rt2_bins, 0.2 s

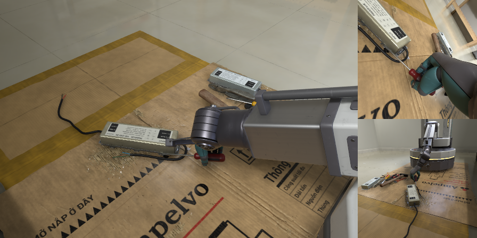R 620 25 40, -13 1 -99, 64 -76 -9, 8, tips 15 35 121, 21 60 122, 4 55 122, -12 54 118, -27 55 107. Camera 325 434 655, 51 -53 -68, -72 -69 0

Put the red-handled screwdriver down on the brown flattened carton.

0 128 128 128 128 128 128 254 128 128 128 128 128 128 128 128 128 128 128 128 128 128 128
